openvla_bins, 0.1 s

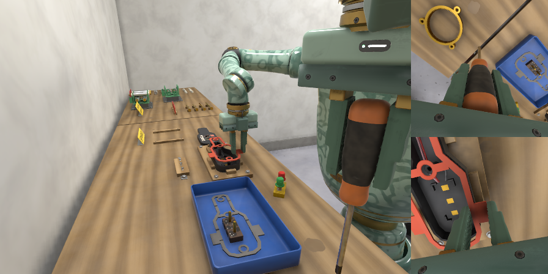R 106 39 769, 5 94 35, 97 -12 19, 22. L 144 27 223, 5 93 36, -68 -23 69, 29. Base. Camera 375, -5 -93 -35

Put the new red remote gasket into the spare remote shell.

128 129 128 128 127 128 39 128 128 128 128 128 128 0 128 128 128
